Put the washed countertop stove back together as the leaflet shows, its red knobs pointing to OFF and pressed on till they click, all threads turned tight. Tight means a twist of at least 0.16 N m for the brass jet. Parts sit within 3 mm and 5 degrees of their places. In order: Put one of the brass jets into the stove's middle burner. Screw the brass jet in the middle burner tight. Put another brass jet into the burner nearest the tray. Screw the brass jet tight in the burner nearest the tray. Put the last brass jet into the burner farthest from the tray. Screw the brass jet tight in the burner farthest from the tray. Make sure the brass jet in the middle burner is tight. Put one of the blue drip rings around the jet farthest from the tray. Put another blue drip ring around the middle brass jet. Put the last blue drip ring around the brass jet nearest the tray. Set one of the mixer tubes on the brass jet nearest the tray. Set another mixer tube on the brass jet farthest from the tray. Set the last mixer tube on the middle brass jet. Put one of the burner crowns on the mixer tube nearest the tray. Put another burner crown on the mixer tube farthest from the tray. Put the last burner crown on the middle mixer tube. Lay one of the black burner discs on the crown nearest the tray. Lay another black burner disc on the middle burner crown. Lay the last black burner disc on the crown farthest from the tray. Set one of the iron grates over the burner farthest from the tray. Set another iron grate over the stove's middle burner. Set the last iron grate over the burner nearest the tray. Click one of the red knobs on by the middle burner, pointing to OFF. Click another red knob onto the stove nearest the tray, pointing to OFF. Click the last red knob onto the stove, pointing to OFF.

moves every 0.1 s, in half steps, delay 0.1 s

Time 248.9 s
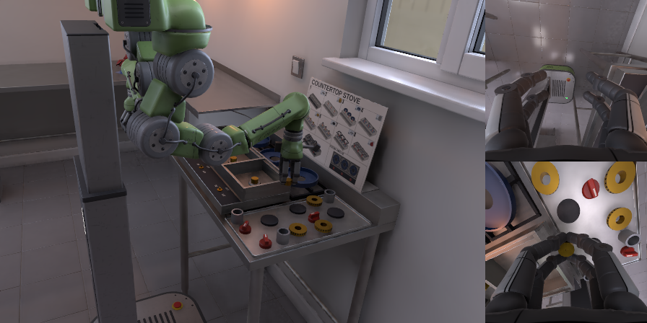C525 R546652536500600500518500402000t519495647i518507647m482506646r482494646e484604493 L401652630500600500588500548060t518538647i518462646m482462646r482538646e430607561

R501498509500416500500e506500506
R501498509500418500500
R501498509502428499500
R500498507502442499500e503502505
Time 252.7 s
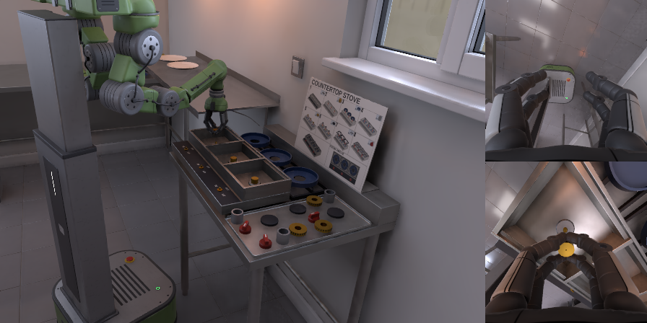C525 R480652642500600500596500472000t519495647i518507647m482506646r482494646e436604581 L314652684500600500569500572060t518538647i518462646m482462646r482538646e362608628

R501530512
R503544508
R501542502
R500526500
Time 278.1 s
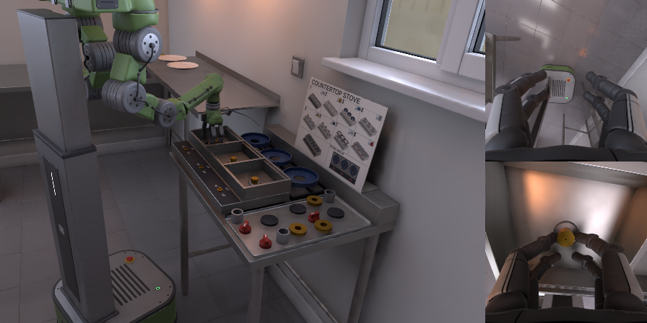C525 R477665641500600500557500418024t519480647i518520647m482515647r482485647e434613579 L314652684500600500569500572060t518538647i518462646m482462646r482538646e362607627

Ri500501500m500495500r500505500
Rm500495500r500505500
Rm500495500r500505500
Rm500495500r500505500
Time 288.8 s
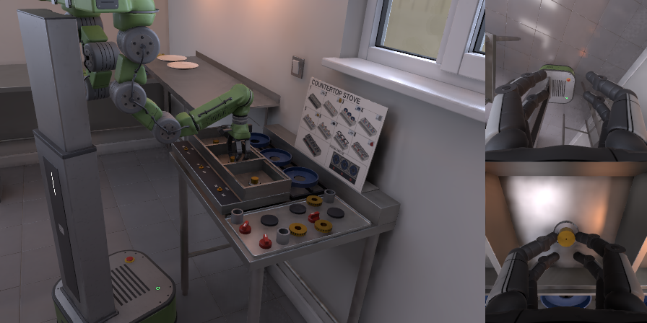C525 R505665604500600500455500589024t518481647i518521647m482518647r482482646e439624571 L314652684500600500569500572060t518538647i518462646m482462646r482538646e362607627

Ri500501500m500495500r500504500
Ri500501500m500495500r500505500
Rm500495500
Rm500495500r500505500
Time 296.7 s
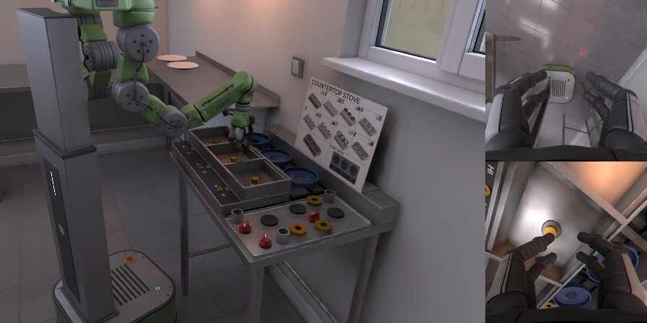C525 R509653613500600500548500588035t518474646i518525647m482525646r482475646e447618577 L314652684500600500569500572060t518538647i518462646m482462646r482538646e362607627

R528488611500492500500t500484500i500516500m500516500r500484500
R530496610502492499500t500482500i500518500m500518500r500482500
R531498607503490501500t500482500i500519500m500519500r500481500
R529500608504490499500t500482500i500519500m500519500r500481500
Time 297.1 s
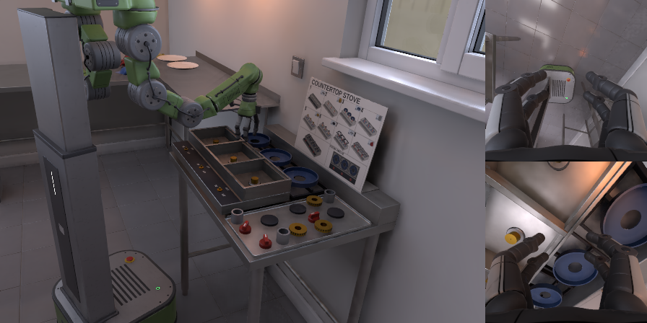C525 R515652637498600499542502591074t518454646i518545647m482544647r482456647e459614592 L314652684500600500569500572060t518538647i518462646m482462646r482538646e362607627

R529502608503492498500r500486500
R529506608503492498500
R527512602503492498500
R522520584503494498500
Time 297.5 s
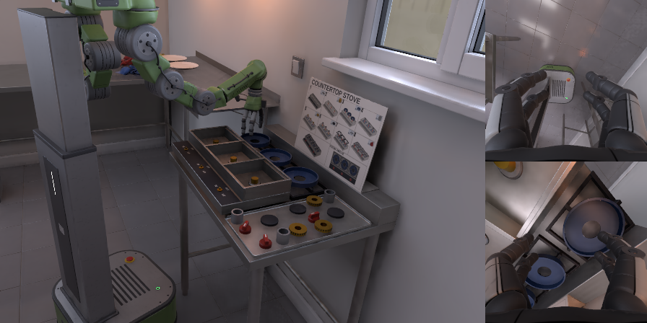C525 R521653659498600499536502593099t518442646i518557647m482557647r482442647e468605607 L314652684500600500569500572060t518538647i518462646m482462646r482538646e362607627

R516524559503496498500
R508526531
R504522509
R499514498
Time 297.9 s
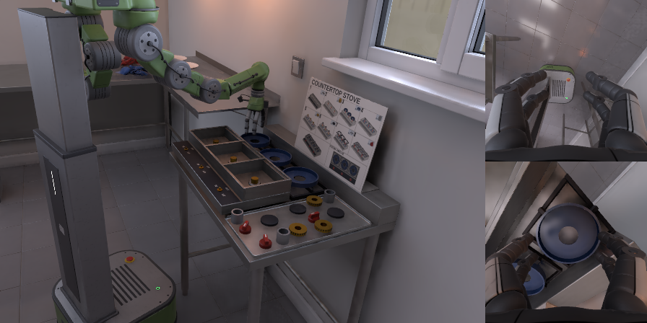C525 R523658667498600499535501594099t518442646i518558647m482557647r482442647e470600612 L314652684500600500569500572060t518538647i518462646m482462646r482538646e362607627

hold
hold
hold
Rt500496499i500505499m500505499r500496499
Rt500483497i500518497m500518497r500483497
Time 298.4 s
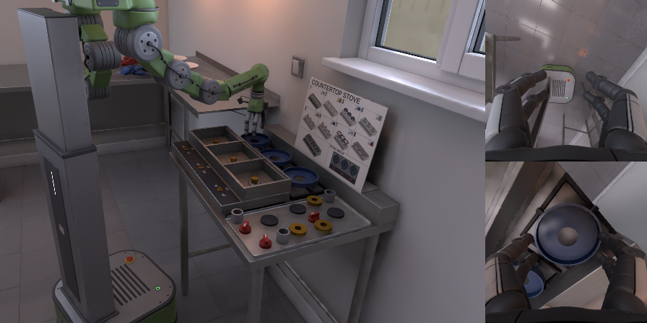C525 R523659667499600500535500594104t518440646i518560647m482560646r482440646e470600612 L314652684500600500569500572060t518538647i518462646m482462646r482538646e362607627

Rt500469490i500533490m500533490r500467490
Rt500464484i500538484m500538484r500462484
Rt500474485i500529484m500529484r500471484
Rt500486489
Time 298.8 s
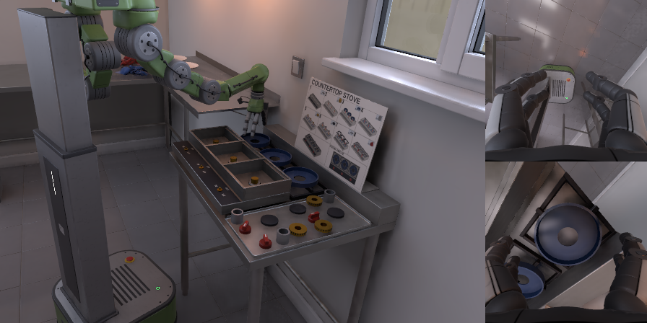C525 R523659667499600500535500594126t518402631i518599632m482599632r482402632e470600612 L314652684500600500569500572060t518538647i518462646m482462646r482538646e362607627

hold
hold
R502502499t500501500i500499500m500499501r500501501
R502508499500498500500t500506505i500492504m500492504r500508504
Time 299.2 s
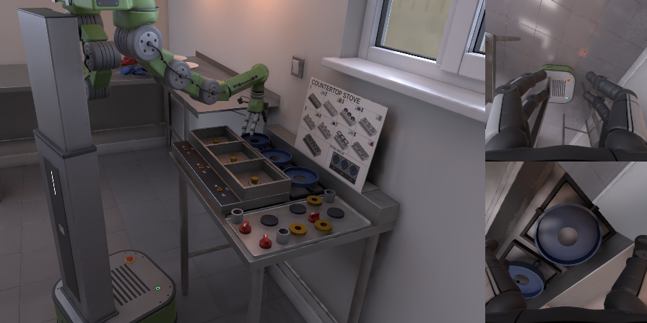C525 R524659667499600500535500594126t518400627i518602629m482602629r482400630e470600612 L314652684500600500569500572060t518538647i518462646m482462646r482538646e362607627

R504518499t500512510i500487508m500487509r500513509
R506526501501500497500t500512510i500487508m500487508r500513508
R504532499501500497500t500512509i500488508m500488508r500511507
R501536497t500504503i500493504m500493504r500506503
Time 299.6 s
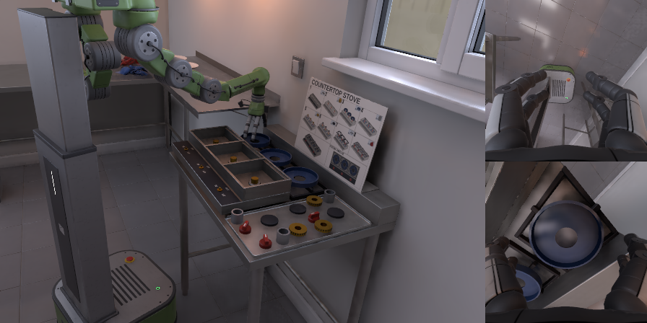C525 R525665668500600500534500594126t518412638i518588638m482588638r482413639e471600612 L314652684500600500569500572060t518538647i518462646m482462646r482538646e362607627

R499532498i500499501m500498501r500502501
R499524498t500499500i500500501m500499501
R499516498t500506503i500491504m500490504r500508504
R499510498t500502501i500498501m500499501r500500501
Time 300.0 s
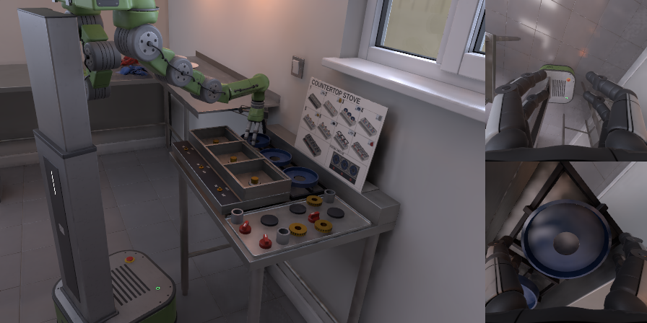C525 R525670668500600500534500594126t518415640i518585640m482584640r482417640e471599613 L314652684500600500569500572060t518538647i518462646m482462646r482538646e362607627

Rt500504502i500494503m500496502r500503502
Rt500509504i500487506m500489505r500511505
Rt500501500i500499500m500499500r500503501
Rt500505502i500493503m500492503r500510504
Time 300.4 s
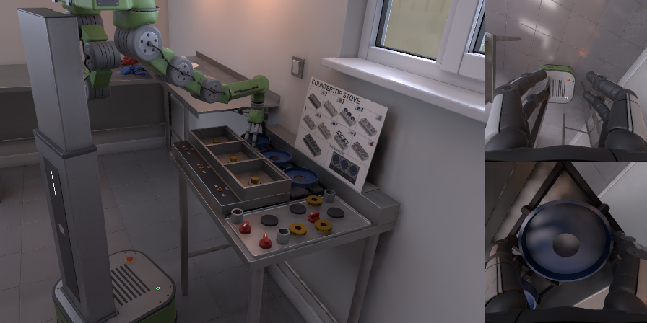C525 R525671668500600500534500594126t518421643i518575644m482576644r482424644e471599613 L314652684500600500569500572060t518538647i518462646m482462646r482538646e362607627

Rt500499501i500505499m500503500r500498500
Rt500506504m500496503r500504502
Rt500509503m500493502r500504502
Rt500503501i500486505m500487504r500512504
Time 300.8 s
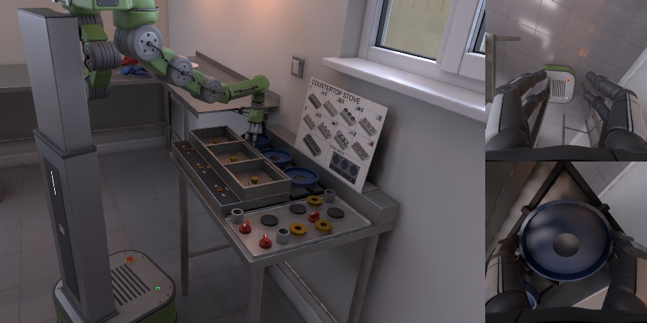C525 R525671668500600500534500594126t518426646i518579644m482574646r482426645e471599613 L314652684500600500569500572060t518538647i518462646m482462646r482538646e362607627

Rt500507502i500474507m500478505r500522505
Rt500513504i500464507m500467506r500532506
Rt500516505i500470506m500467506r500534506
Ri500473505m500469505
hold
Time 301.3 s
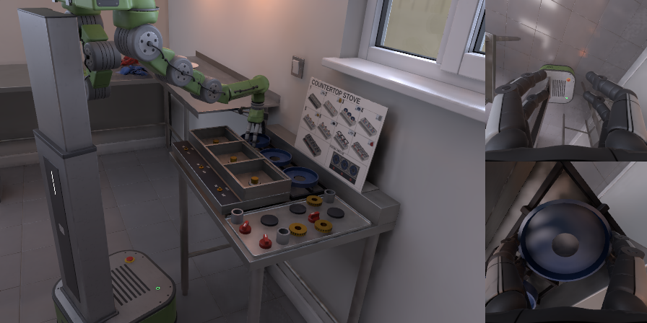C525 R525671668500600500534500594126t519426646i518571647m482571646r482427646e471599613 L314652684500600500569500572060t518538647i518462646m482462646r482538646e362607627

Rt500516504
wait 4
R498498497
hold
hold
R498486497e500516500
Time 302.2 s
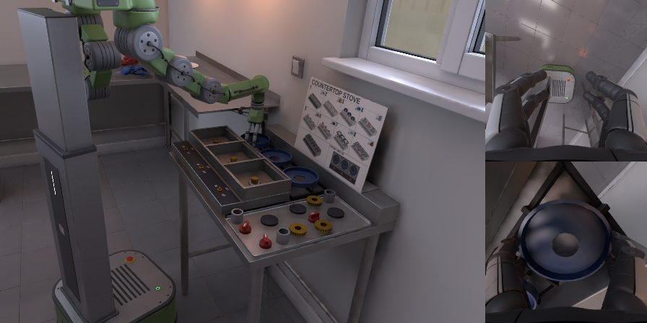C525 R525671668500600500534500594126t519426646i518571647m482571646r482427646e471600613 L314652684500600500569500572060t518538647i518462646m482462646r482538646e362607627

R498468497
R494440494
R487414492500498500500
R466406482
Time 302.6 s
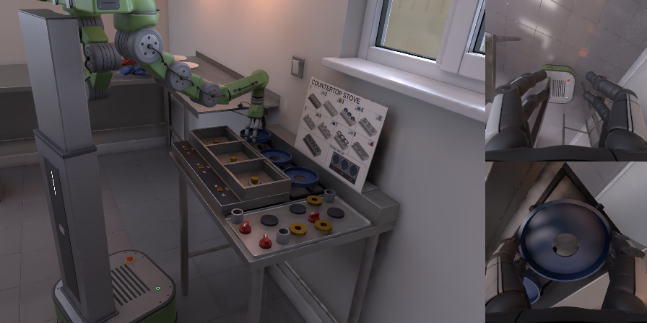C525 R524661667500600500534499594126t519426646i518571647m482571646r482427646e469604611 L314652684500600500569500572060t518538647i518462646m482462646r482538646e362608628

R447406471498496501500
R425424459498494501500
R411446453498492501500t500517505i500475505
R408470453498492501500
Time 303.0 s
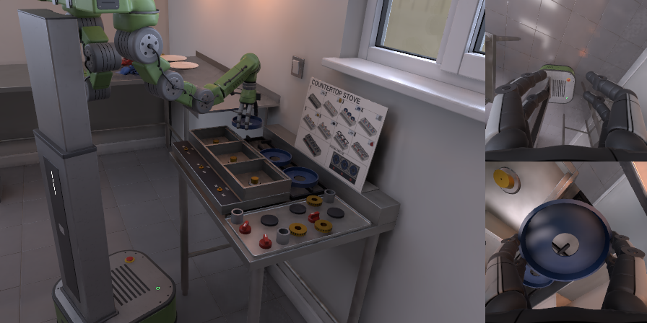C525 R510645659501600501530499595126t519426646i518571647m482571646r482427646e461610605 L314652684500600500569500572060t518538647i518462646m482462646r482538646e362608628

R413482452498492501500
R411498449497492502500
R405512448497494502500
R413536452497494502500
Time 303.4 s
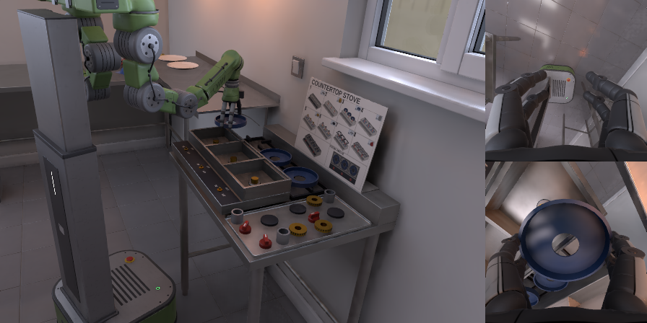C525 R491644649501600501525499597126t519426646i518571647m482571646r482427646e446611593 L314652684500600500569500572060t518538647i518462646m482462646r482538646e362608628

R430558460498494504500
R456574474
R479578490
R493564497
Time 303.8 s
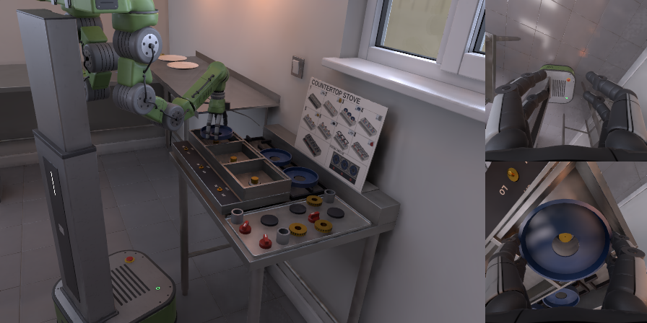C525 R481658644500600500523500597126t519426646i518571647m482571646r482427646e439621585 L314652684500600500569500572060t518538647i518462646m482462646r482538646e362608628

R499544498
R499522498
hold
R498498497
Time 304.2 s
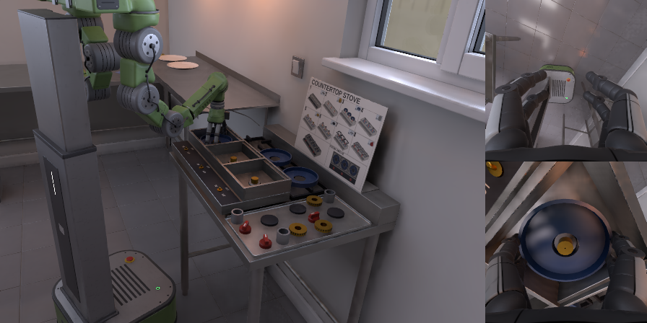C525 R481665644500600500523501597126t519426646i518571647m482571646r482427646e438625585 L314652684500600500569500572060t518538647i518462646m482462646r482538646e362608628

Rt499517505i501476505m501470505r501535506
hold
hold
hold
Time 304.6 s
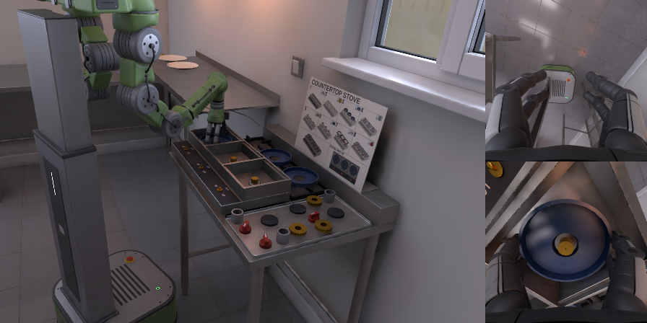C525 R481665644500600500523500597126t518427646i518571646m482571646r482427646e438625585 L314652684500600500569500572060t518538647i518462646m482462646r482538646e362608628

R500498500
Re492462491
hold
Re491460489
Re491460489
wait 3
R498500497
R498502497
R498506497
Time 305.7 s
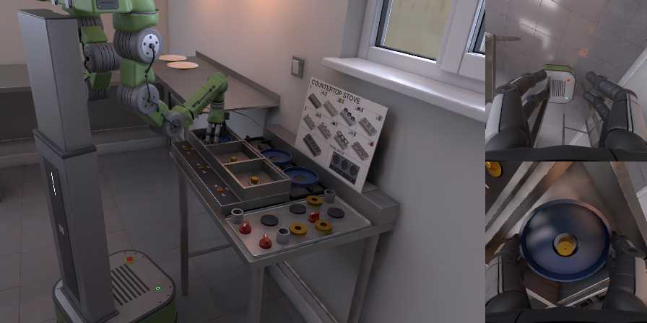C525 R481665644500600500523500597126t518427646i518571646m482571646r482427646e438625585 L314652684500600500569500572060t518538647i518462646m482462646r482538646e362608628

R499506498
R499506498
R499506498
R499508498
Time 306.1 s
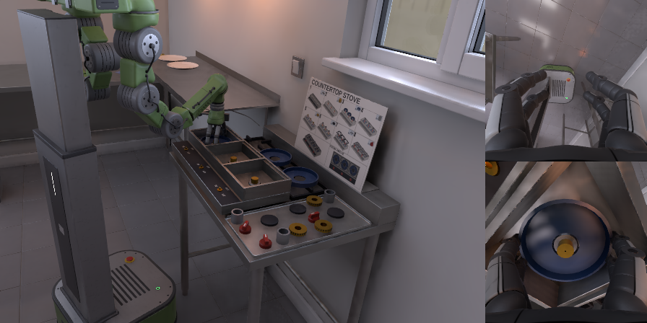C525 R481667644500600500523501597126t518427646i518571646m482571646r482427646e438626584 L314652684500600500569500572060t518538647i518462646m482462646r482538646e362608628

R499506498
Rt499518505i501477505m501469505r501535506
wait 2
R499502498t500512503i501483504m501478505r501524505
Rt500503501i500495501m500494502r500507502
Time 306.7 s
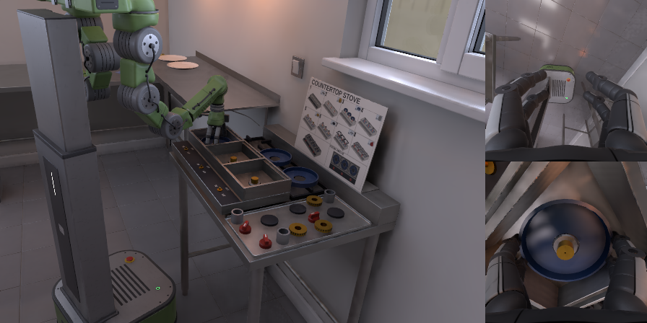C525 R481668644500600500523500597126t518425646i518574645m482573645r482426645e438626584 L314652684500600500569500572060t518538647i518462646m482462646r482538646e362608628

Rt500499500i500501500m500501500r500499500
Rt500498500r500499500
Rt500498500i500501501m500501501r500498501
Rt500498499i500501500m500501501r500499500
Rt500495497i500505498m500506498r500495498
Rt500494496i500507496m500508496r500494496
Rt500497498i500507496m500508496
Ri500504498m500505497r500498499
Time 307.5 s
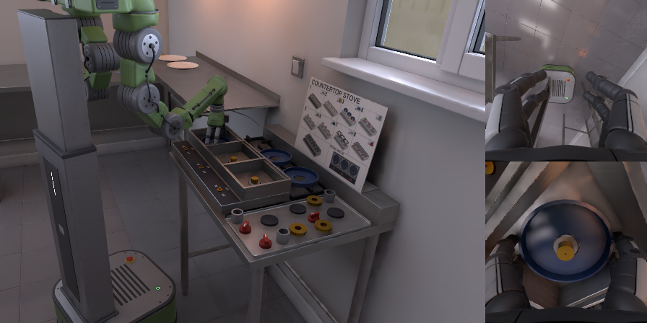C525 R481668644500600500523500597126t518418642i518581643m482581643r482419643e438626584 L314652684500600500569500572060t518538647i518462646m482462646r482538646e362608628

Ri500501500m500500499
Ri500499501m500498501r500501501
hold
Rr500501500
R499496498
R499486498
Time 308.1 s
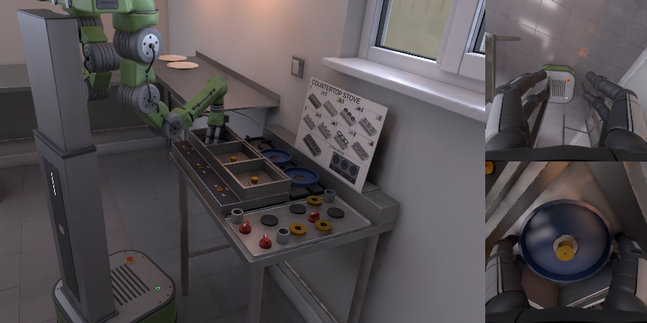C525 R481668644500600500523500597126t518419642i518581643m482581643r482420643e438626584 L314652684500600500569500572060t518538647i518462646m482462646r482538646e362608628

R499472498t500498499i500502498m500502498r500497498
R499450498
R503432498r500498499
R522430493
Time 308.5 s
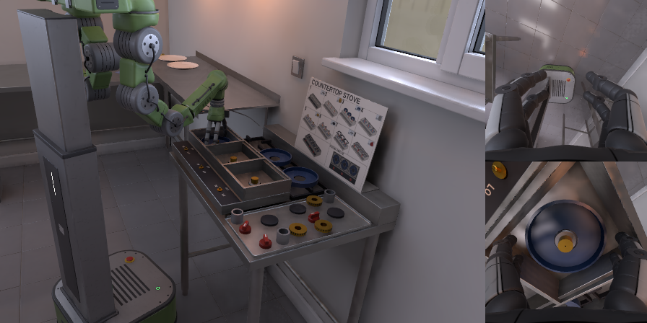C525 R481659644500600500523500597126t518417642i518582641m482582641r482417641e439622585 L314652684500600500569500572060t518538647i518462646m482462646r482538646e362608628

R543438488
R570454482500502500500
R591468478
R603480474499504498500
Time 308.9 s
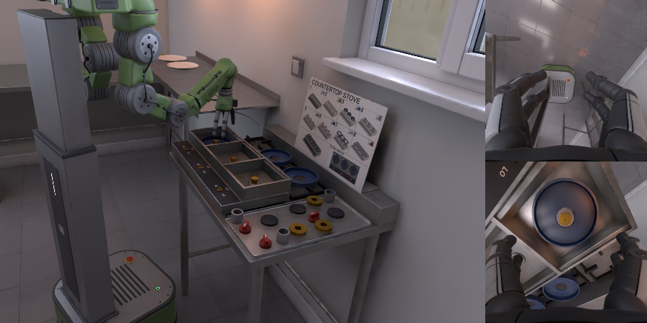C525 R495649641500600500523500597126t518417642i518583641m482583641r482417641e446614588 L313652684500600500569500572060t518538647i518462646m482462646r482538646e362608628

R605486473
R603494474
R603498474501502497500
R603504474501504497500
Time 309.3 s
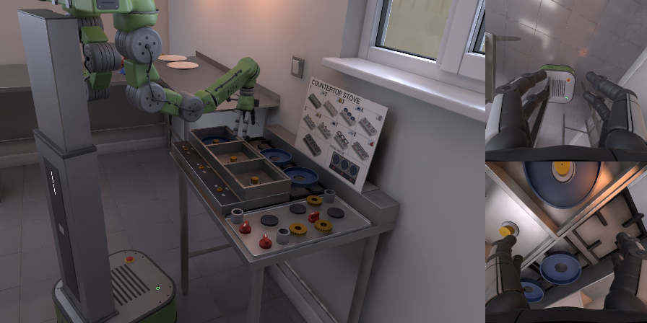C525 R517647636500600499525501597126t518417642i518583641m482583641r482417642e459610592 L314652684500600500569500572060t518538647i518462646m482462646r482538646e362608628

R603510474502504499500
R602518476502504499500
R593528477
R570538482
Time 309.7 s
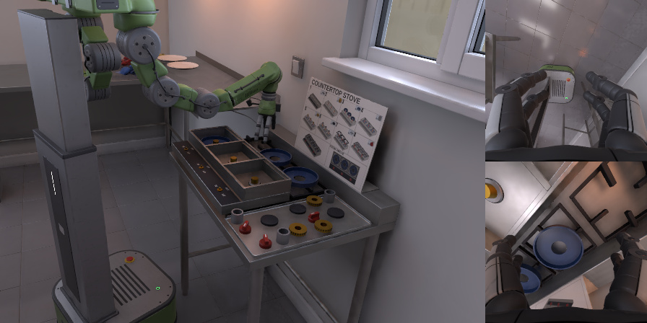C525 R537651631499600499527501596126t518417642i518583641m482583641r482417642e474606593 L314652684500600500569500572060t518538647i518462646m482462646r482538646e362608628

R547544488501502494500
R523538494
R506526498
hold
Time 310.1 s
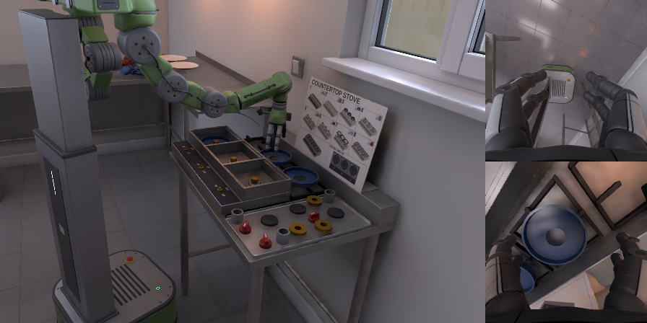C525 R544659629500600499528501596126t518417642i518583641m482583641r482417642e477606593 L314652684500600500569500572060t518538647i518462646m482462646r482538646e362608628

R497504499
hold
Re500466500
hold
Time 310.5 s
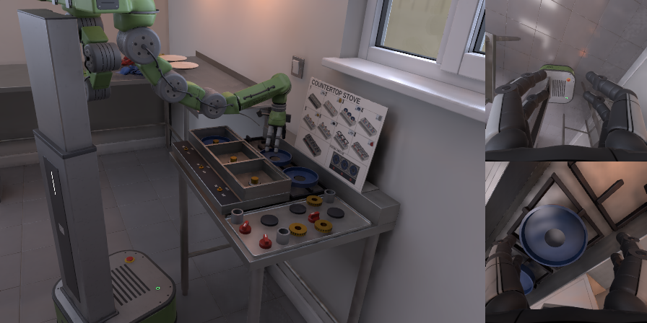C525 R544660629501600500528500596126t518417642i518583641m482583641r482417642e477607593 L314652684500600500569500572060t518538647i518462646m482462646r482538646e362608628

hold
R497496499
R496496501
Re500466500
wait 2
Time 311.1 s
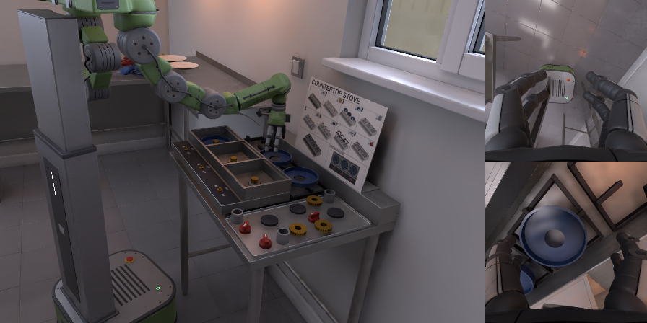C525 R544659630501600500528500596126t518417641i518583641m482583641r482417642e476607593 L314652684500600500569500572060t518538647i518462646m482462646r482538646e362608628

B499499499
B494496498
B487492496
B485490496
hold
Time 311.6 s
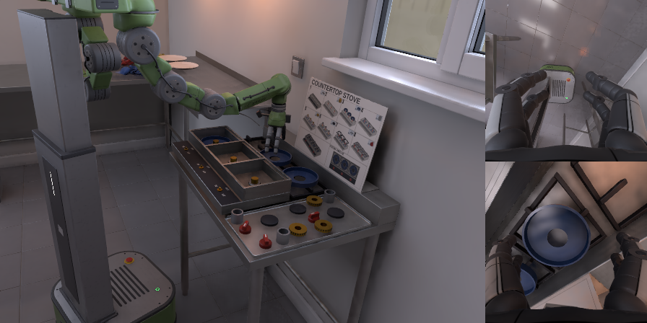C525 R544660626501600499529501596126t518417642i518583641m482583641r482417642e475607587 L314652682500600500570500572060t518538647i518462646m482462646r482538646e361608623

hold
hold
R502504513498500501500
hold
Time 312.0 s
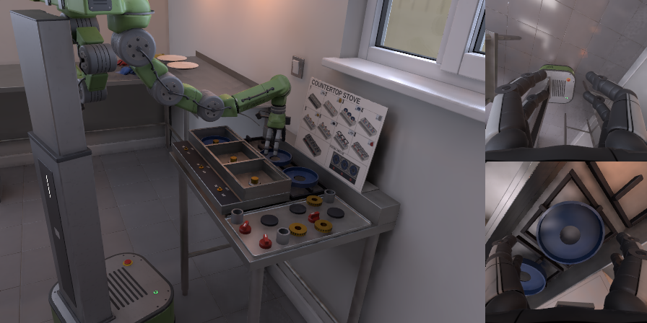C525 R543659622501600500529500596126t518417641i518583641m482583641r482417642e476607587 L313652679500600500570500572060t518538647i518462646m482462646r482538646e361608622

hold
hold
hold
hold
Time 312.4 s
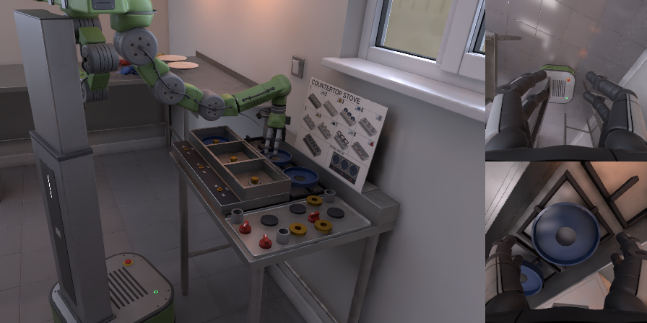C525 R543659623501600500529500596126t518417641i518583641m482583641r482417642e475607586 L313652679500600500570500572060t518538647i518462646m482462646r482538646e361608623

hold
hold
R500506500
R500512500
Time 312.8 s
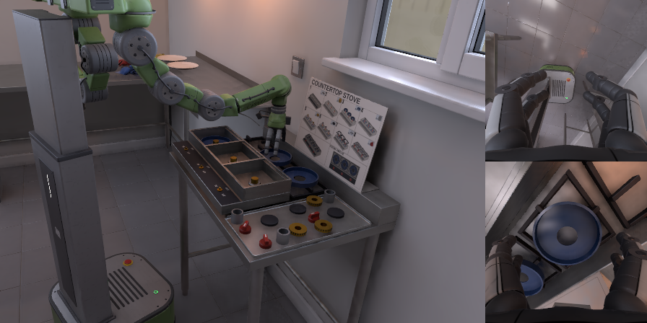C525 R543660623501600500529500596126t518417641i518583641m482583641r482417642e476607587 L314652679500600500570500572060t518538647i518462646m482462646r482538646e361608622

R503526501
R503538501
R503540501
R500536500
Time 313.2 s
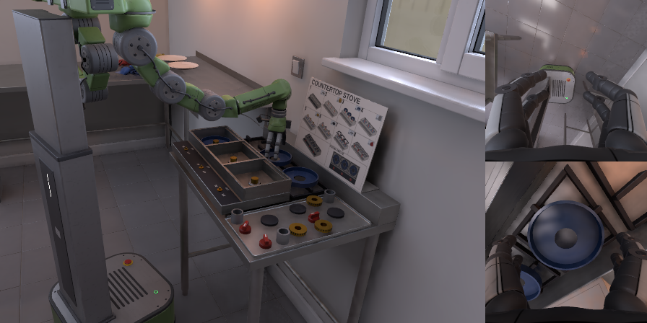C525 R544667623500600499529501596126t518417641i518583641m482583641r482417642e476607587 L313652679500600500570500572060t518538647i518462646m482462646r482538646e361608622

R498526501
R497516499
hold
R498500497
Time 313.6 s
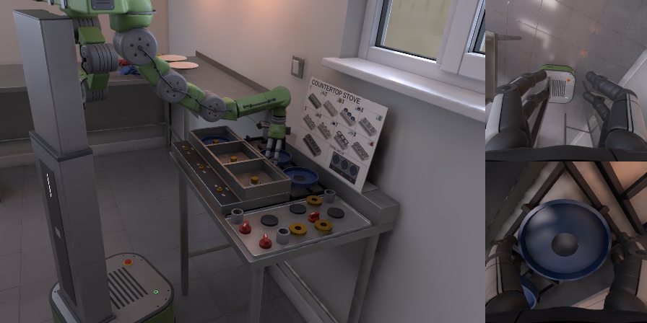C525 R544671623500600500529500596126t518417641i518583641m482583641r482417642e476608587 L313652679500600500570500572060t518538647i518462646m482462646r482538646e361608622

hold
Rt500504502i500498501m500499501r500503502
Rt500510505i500493504m500494504r500509505
Rt500513505i500489506m500490506r500512505
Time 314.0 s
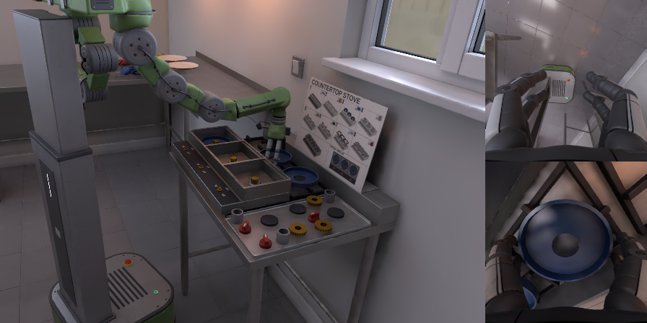C525 R544671623501600500529500596126t518419642i518582641m482582641r482418642e476608587 L313652679500600500570500572060t518538647i518462646m482462646r482538646e361608622

Rm500489505r500512504
Rt500499500i500490503m500489503r500504502
Rt500494498i500498501m500497501r500505502
Rt500502501i500488504m500488504r500517505
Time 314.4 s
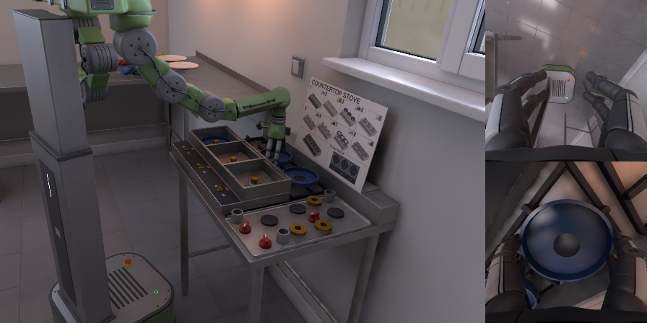C525 R544671623501600500529500596126t518425646i518574646m482573646r482425646e476608587 L313652679500600500570500572060t518538647i518462646m482462646r482538646e361608622

Rt500512503i500478506m500477506r500530506
Rt500516504i500473506m500472506r500534506
Ri500473506
Rt500512503m500472506
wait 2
R497486499
R497470499
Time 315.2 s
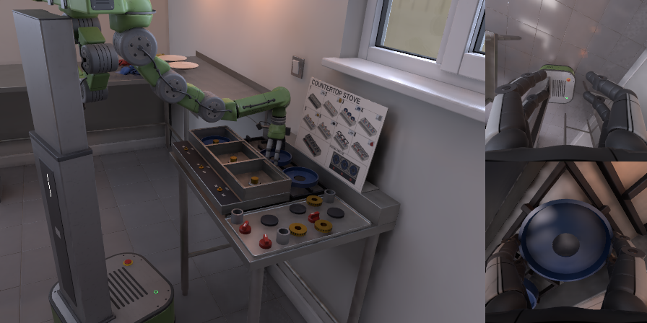C525 R544671623500600500529500596126t518427646i518572646m482572646r482428646e476608587 L313652679500600500570500572060t518538647i518462646m482462646r482538646e361608622

R494440499
R486418493
R467406483
R447406475499498503500
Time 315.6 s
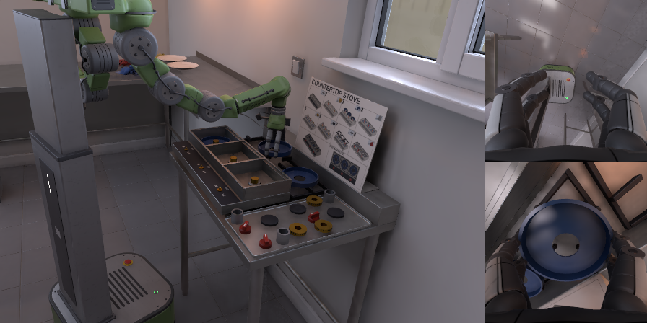C525 R540654621501600500529500596126t518427646i518572646m482572646r482428646e474608586 L314652679500600500570500572060t518538647i518462646m482462646r482538646e361608622

R426424465499496503500
R412444458499496503500
R400468451499496503500
R397484451499496503500
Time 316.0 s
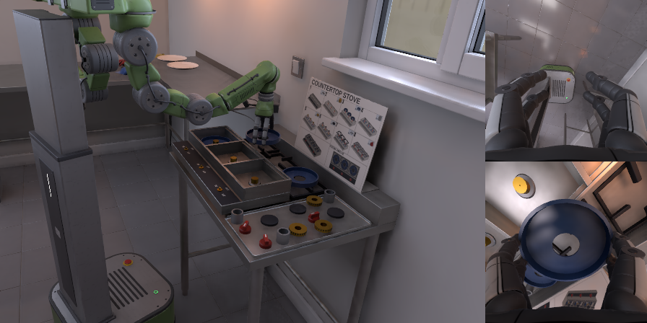C525 R525644614501600501527499596126t518427646i518572646m482572647r482428646e461610579 L313652679500600500570500572060t518538647i518462646m482462646r482538646e361608622

R395504450498494504500
R401522453
R418548461498496504500
R442568471
